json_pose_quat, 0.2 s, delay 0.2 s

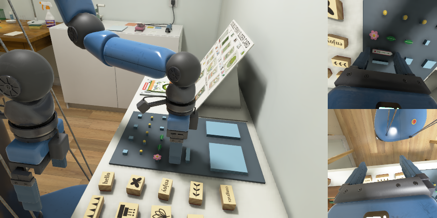R 230 -216 869, -8 0 -100, 0 100 0, 94. L 484 -49 829, 0 0 -100, 7 100 0, 67. Base. Camera 461 -508 1226, -3 86 -52, 100 6 4
{"right": {"position": [0.230, -0.216, 0.869], "rotation": [0.042, -0.001, -0.999, 0.000], "gripper": 0.094}, "left": {"position": [0.484, -0.049, 0.829], "rotation": [0.001, -0.036, -0.999, -0.001], "gripper": 0.067}, "base": [0.000, 0.000, 0.000]}

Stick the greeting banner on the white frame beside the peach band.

{"left": {"position": [0.484, -0.050, 0.827], "rotation": [0.000, -0.037, -0.999, -0.001], "gripper": 0.049}}
